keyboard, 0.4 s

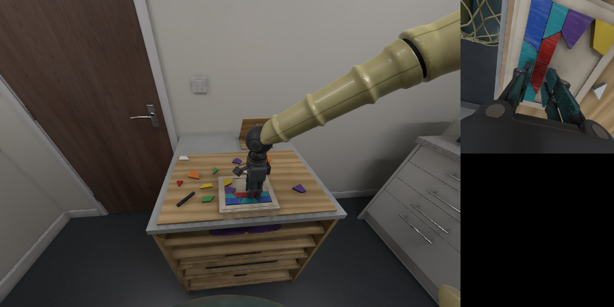R 91 470 410, 1 100 0, -9 0 100, 27. Base. Camera 531, 0 58 82, 100 0 0

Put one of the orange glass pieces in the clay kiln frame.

> d18 r15 w40 e14 z3
